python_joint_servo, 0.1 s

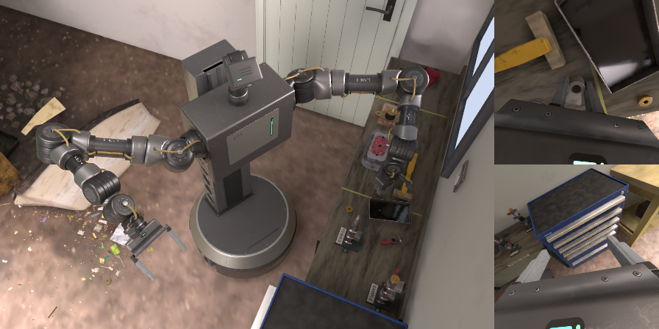R joints 62 129 -51 144 -28 5 -62, 353 -466 334, 83 20 -53, 20 -98 -6, 110. L joints 104 52 -124 111 -66 0 -36, 462 386 28, 0 0 -100, -4 -100 0, 28. Torso joints 600. Base. Camera 891 -504 1560, -46 29 -84, 57 82 -4
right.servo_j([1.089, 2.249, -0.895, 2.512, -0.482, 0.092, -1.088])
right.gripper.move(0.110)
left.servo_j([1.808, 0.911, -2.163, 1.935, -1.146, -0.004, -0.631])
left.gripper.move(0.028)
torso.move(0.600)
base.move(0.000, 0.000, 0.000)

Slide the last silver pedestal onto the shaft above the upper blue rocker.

left.servo_j([1.856, 0.915, -2.154, 1.957, -1.181, 0.030, -0.727])
left.gripper.move(0.022)
